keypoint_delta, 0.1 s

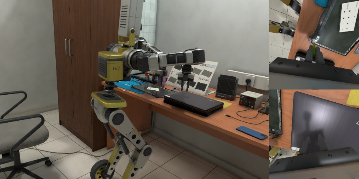R 384 463 1588, 2 100 5, 93 0 -37, 26. L 215 460 1688, -2 100 2, 61 0 79, 10. Base. Camera 1320, 1 29 96, 100 -4 0

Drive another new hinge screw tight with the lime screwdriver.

R500500500 L501503501500500482500500515 B500500500
